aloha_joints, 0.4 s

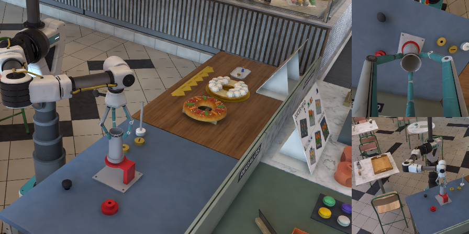R joints 104 52 -99 107 -83 88 168, 472 -185 213, 0 0 -100, 41 91 0, 49, tips 0 -28 198, 27 16 199, -28 17 199. Torso joints 371. Base. Camera 1108 -1410 1170, -26 81 -53, 93 36 9
[1.815, 0.914, -1.729, 1.859, -1.447, 1.544, 2.928, 0.28, 0.000, -0.028, 0.198, 0.027, 0.016, 0.199, -0.028, 0.017, 0.199, 0.371, 0.000, 0.000, 0.000]

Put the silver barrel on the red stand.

[1.815, 0.907, -1.725, 1.851, -1.443, 1.548, 2.892, 0.29, 0.000, -0.029, 0.198, 0.028, 0.016, 0.199, -0.029, 0.018, 0.199, 0.371, 0.000, 0.000, 0.000]
